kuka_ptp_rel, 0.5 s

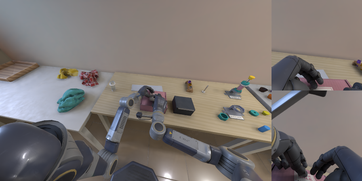R joints 24 46 -100 102 -39 -77 102, 531 23 97, 73 21 -65, 68 -14 72, 17, tips 15 29 125, 23 61 125, 7 61 125, -10 41 62, -22 40 57. L joints -25 14 21 98 26 -44 23, 590 50 89, 40 -72 -57, -91 -30 -27, 13, tips 16 -33 124, 23 -61 125, 6 -61 125, -10 -40 66, -21 -39 60. Torso joints 514. Base. Camera 110 25 579, 68 22 -70, 31 -95 0

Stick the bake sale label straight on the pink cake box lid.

R: PTP_REL {A1 1.45, A2 -0.72, A3 -1.96, A4 2.62, A5 -0.90, A6 -1.80, A7 -0.61}
R: GRIP(14.5)
R: SET_thumb({thumb_x 0.0, thumb_y 1.2, thumb_z -0.5})
R: SET_ring({ring_x 0.0, ring_y -0.2, ring_z 2.5})
R: SET_little({little_x -0.3, little_y -0.1, little_z 1.4})
L: PTP_REL {A1 0.09, A2 0.21, A3 0.01, A4 -0.39, A5 0.09, A6 0.04, A7 -0.17}
L: GRIP(20.8)
L: SET_thumb({thumb_x -1.0, thumb_y 0.4, thumb_z 0.1})
L: SET_middle({middle_x 0.4, middle_y -1.1, middle_z 0.1})
